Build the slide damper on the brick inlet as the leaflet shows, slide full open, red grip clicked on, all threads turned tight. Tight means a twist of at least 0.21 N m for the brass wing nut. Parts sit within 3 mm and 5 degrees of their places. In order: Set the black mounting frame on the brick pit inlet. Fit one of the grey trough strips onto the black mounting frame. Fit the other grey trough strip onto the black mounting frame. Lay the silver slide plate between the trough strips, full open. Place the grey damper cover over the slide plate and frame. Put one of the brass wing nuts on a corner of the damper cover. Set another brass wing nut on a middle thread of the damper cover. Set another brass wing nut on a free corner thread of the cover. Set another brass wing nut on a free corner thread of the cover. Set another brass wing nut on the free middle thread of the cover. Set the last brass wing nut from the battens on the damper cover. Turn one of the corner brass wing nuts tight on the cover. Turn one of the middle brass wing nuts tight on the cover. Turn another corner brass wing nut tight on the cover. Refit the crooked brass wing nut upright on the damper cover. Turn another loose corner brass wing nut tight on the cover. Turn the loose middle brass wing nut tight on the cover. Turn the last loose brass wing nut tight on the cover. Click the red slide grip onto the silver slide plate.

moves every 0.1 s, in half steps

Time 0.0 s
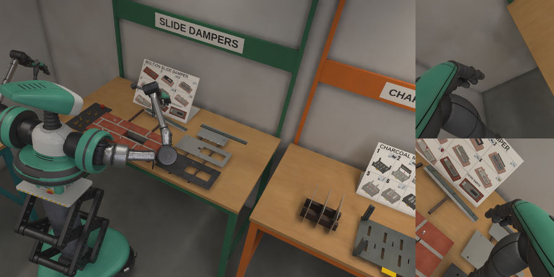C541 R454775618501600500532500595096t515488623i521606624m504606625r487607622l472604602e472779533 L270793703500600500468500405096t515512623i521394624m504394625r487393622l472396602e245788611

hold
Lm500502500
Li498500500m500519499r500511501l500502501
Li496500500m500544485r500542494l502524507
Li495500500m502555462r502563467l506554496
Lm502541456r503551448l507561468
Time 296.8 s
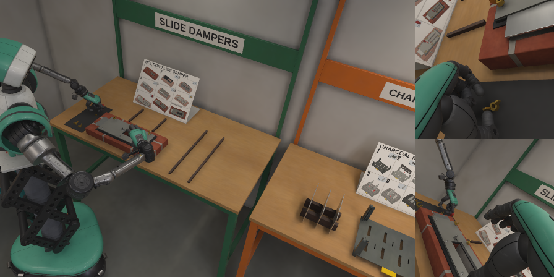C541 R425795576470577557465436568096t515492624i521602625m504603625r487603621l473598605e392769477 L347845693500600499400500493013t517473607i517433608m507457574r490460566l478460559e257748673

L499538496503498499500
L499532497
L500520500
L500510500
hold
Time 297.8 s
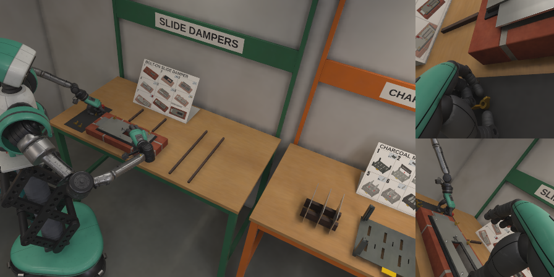C541 R425795576470577557465436568096t515492624i521602625m504603625r487603621l473598605e392769477 L347851693500600501400500492013t517473607i517433608m506457574r490460566l478460559e257754671

hold
Lt500497500i500503500m500500501
L499502497t500495500i500505500
hold
Li500505500
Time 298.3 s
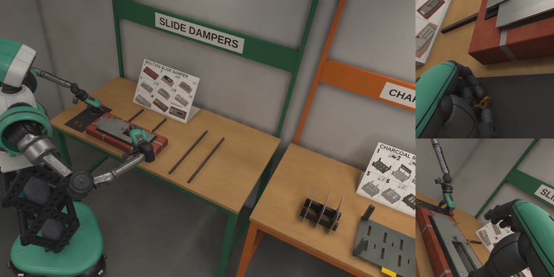C541 R425795576470577557465436568096t515492624i521602625m504603625r487603621l473598605e392769477 L347851692500600501400500492007t517469607i518437608m506457573r490460566l478460559e257754671

Li500505500
Lt500499500i500505500
Lt500498500i500505500
Lt500497500i500505500
L498502499t500500499i500501499
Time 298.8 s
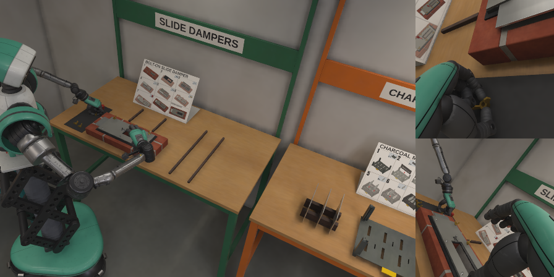C541 R425795576470577557465436568096t515492624i521602625m504603625r487603621l473598605e392769477 L347851692500600501400501492003t517467607i518442608m506457574r490460566l478460559e257754671

Lt501497498i501503498m500500498r500500498l501500499
Lt501496497i501504497m500500497r500500497l501500497
Li501503499m500500497
Lt500498499i500503499m500500497r500500497
Lt500499500m500500497r500500497l500500498
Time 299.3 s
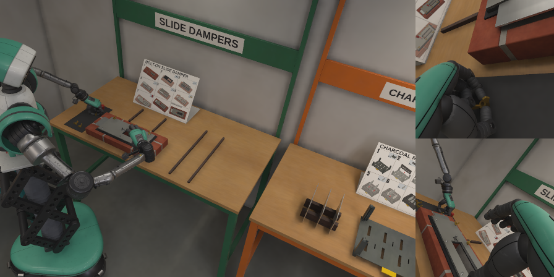C541 R425795576470577557465436568096t515492624i521602625m504603625r487603621l473598605e392769477 L347851692500600500400500492002t518466606i519442608m506457570r490460562l479460556e257754671

Lm500500497
L500498500t500498499i501504499r500499498l500499498
L500494500t500497498i501504498m500499498l500499498
L500488500t500497499m500499498r499499498
L500480500t500499500i500503499
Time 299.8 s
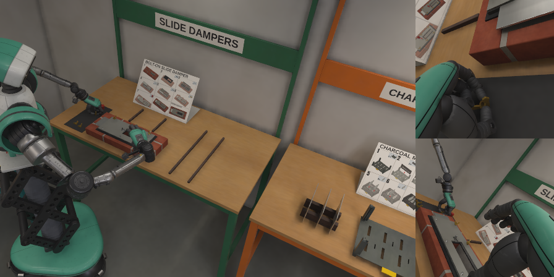C541 R425795576470577557465436568096t515492624i521602625m504603625r487603621l473598605e392769477 L347850692500600500400500492002t518466606i519442608m506456566r490459559l479459553e257753672

L500474500m500500501r500499500
L500454500t500499499r500500501l500500501
L503432499
L516418484498498499500
L535420467497494501500
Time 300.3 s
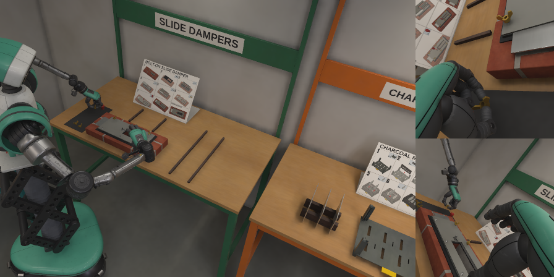C541 R425795576470577557465436568096t515492624i521602625m504603625r487603621l473598605e392769477 L349834690500600500400500491002t518466606i518442608m506456567r490459560l478459554e258738674

L555446445497492501500
L571476429500490500500t500498499i501503498
L579492424500488500500t500499499
L581494424500488500500r500500501
L582496422500490500500
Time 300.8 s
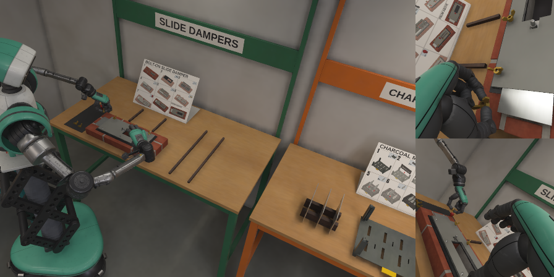C541 R425795576470577557465436568096t515492624i521602625m504603625r487603621l473598605e392769477 L368828672500600499402499481002t518466606i519442608m506456567r490459560l478459554e260757672

L581496420500490500500
L581496420501488498500
L581498420503488499500
L579498419502490501500
L578498421500490500500
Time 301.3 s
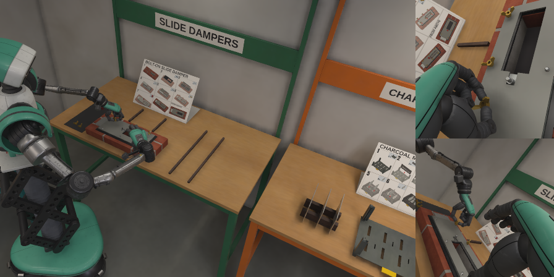C541 R425795576470577557465436568096t515492624i521602625m504603625r487603621l473598605e392769477 L387828653499600500404500472002t518466606i519442608m506456567r490459561l478459554e280782662

L580500422500490500500
L581502420500488500500
L579500419501488498500
L578500421501490498500r500500499
L578502421501490498500t500498499i500504497m500500499e589508444
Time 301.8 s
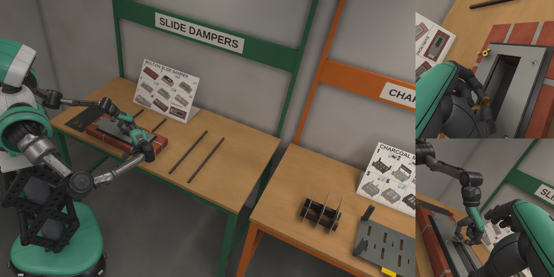C541 R425795576470577557465436568096t515492624i521602625m504603625r487603621l473598605e392769477 L411828630500600500408500462002t518466606i519442608m506456567r490459560l478459554e304792647

L578502421500488500500t500497499r500499498l501500499
L577504425501488498500i501505497m500500498r500499498l501500498
L568510432501490498500m500500497r500499498l500499498
L543522456r500499498l500499498
L520530479m500499498r500499498
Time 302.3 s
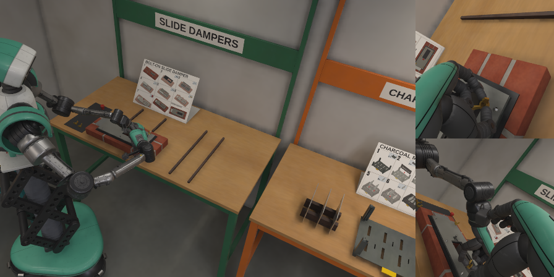C541 R426795576470577557465436568096t515492624i521602625m504603625r487603621l473598605e392769477 L427832614500600500411500455002t518466606i519442608m506456564r490457557l478458552e324791632

L503522497
Lt500498499i500504498
Lt500499500i500503499m500501502r500501501l500501501
L500500500m500501503r500501502l501501502
R501500496 Lm500501503r500501503l501501503
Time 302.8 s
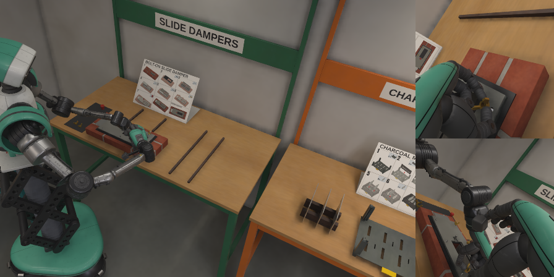C541 R425795576470577557465436568096t515492624i521602625m504603625r487603621l473598605e392769477 L427834614500600500411500455003t517467607i518442608m506456565r490458558l479459553e324792631

R508498488 L498504499t500499499m500500502
R518496472 L496508499
R533492448 L494510498
R545492425 L496508499
R553492415 L498504499
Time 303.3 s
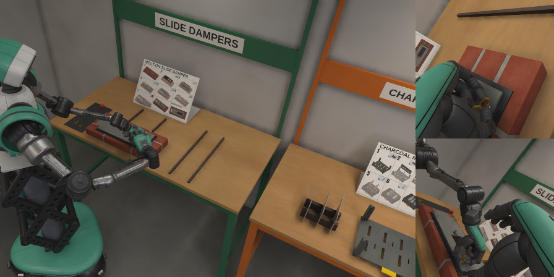C541 R433794563470577557465436568096t515492624i521602625m504603625r487603621l473598605e392767474 L427836613500600500411500455002t518467606i518442608m506456567r490458560l479460554e323792631

R554490411
R553490413
R551490420
R538494439
R524496460
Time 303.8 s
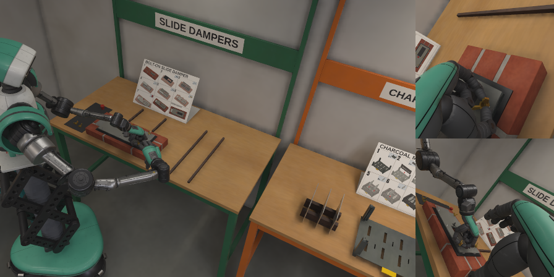C541 R446791543470576557465435568096t515492624i521602625m504603625r487603621l473598605e395763475 L427836613500600500411500455002t518467606i518442608m506456567r490458560l479460554e323792631

R511498481
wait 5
R499500502
hold
R499500502
hold
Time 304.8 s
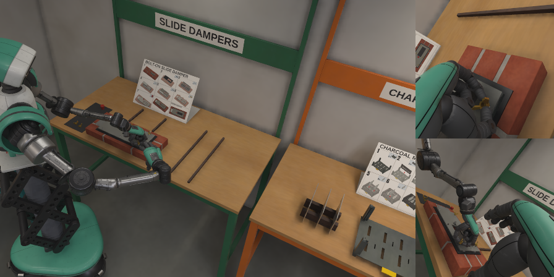C541 R447792542470577557465436568096t515492624i521602625m504603625r487603621l473598605e395762475 L427836613500600500411500455002t518467606i518442608m506456567r490458560l479460554e323792631

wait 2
L498502499
L497504501
hold
L499504502
hold
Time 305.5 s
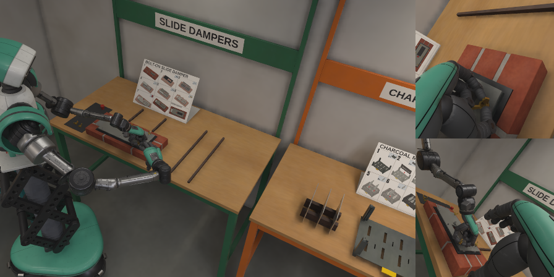C541 R447792542470577557465436568096t515492624i521602625m504603625r487603621l473598605e395762475 L426836614500600500411500455002t518467606i518442608m506456567r490458560l479460554e323792631

hold
hold
hold
L500500500
hold
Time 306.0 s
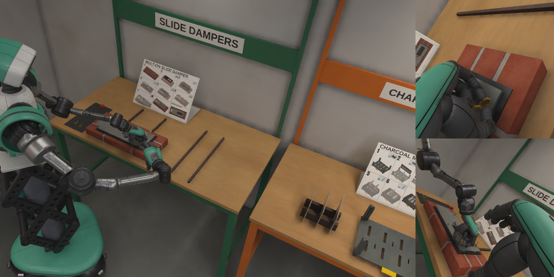C541 R447792542470577557465436568096t515492624i521602625m504603625r487603621l473598605e395762475 L426837614500600500411500455003t518467607i518442608m506456567r490458560l479460554e323792631

hold
L498500499500506500500
L499502497500542500500
L499504497499582502500
L498502499499600502500
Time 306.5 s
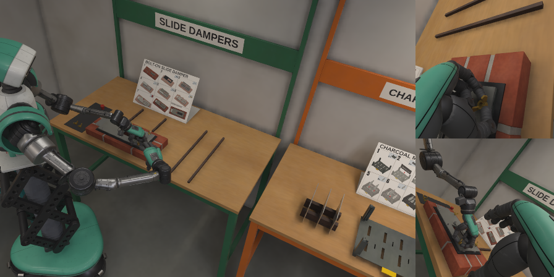C541 R447792542470577557465436568096t515492624i521602625m504603625r487603621l473598605e395762475 L426837613499600500400499492002t518466606i518442608m506456567r490458560l479460554e321791636

L499500502498598499500i501503498m500500501
L499500502499562497500t500499500i501504498
L499498502499524497500t500498499m500500499r500500499l500500499
Li500505497m500500498r500500498
Li501505497m500500497l500499498
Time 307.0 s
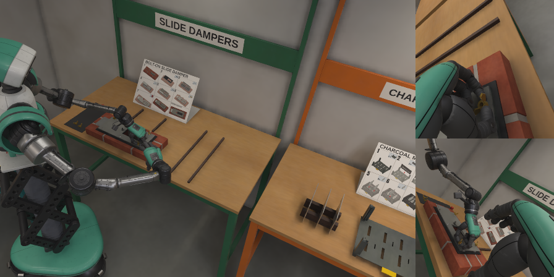C541 R447792542470577557465436568096t515492624i521602625m504603625r487603621l473598605e395762475 L426837613500600500404500529002t518466606i518443608m506456566r490458559l479459553e322786643

L499500502498502499500t499497499r499499498
L499500502499516502500t499496498i501506496m500499498l500499498
L497502501500532500500r500499498
L497504501500540500500t499495499i501507497
L499504502500540500500m500500499
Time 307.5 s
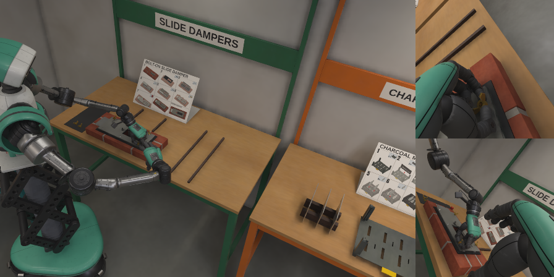C541 R447792542470577557465436568096t515492624i521602625m504603625r487603621l473598605e395762475 L426838613500600500413500550001t518466606i519443607m506455563r490457556l478458551e324784644

L497504501500540500500
L497504503500542500500
L499504504499542502500
L499504504499538502500
L499502504500524500500
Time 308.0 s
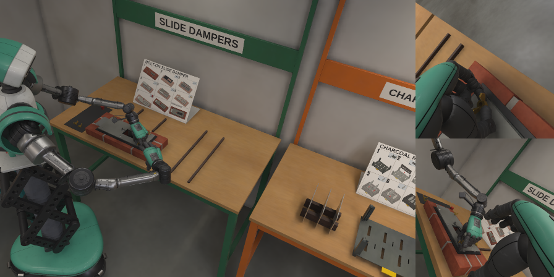C541 R447792542470577557465436568096t515492624i521602625m504603625r487603621l473598605e395762475 L426838613500600500435500576001t518465606i519444607m506455563r490457556l478458551e330780642

hold
hold
L499500502t500496499i501505498
Lt500499499i500502499
L499504504t500501500i500499500
Lt500501500
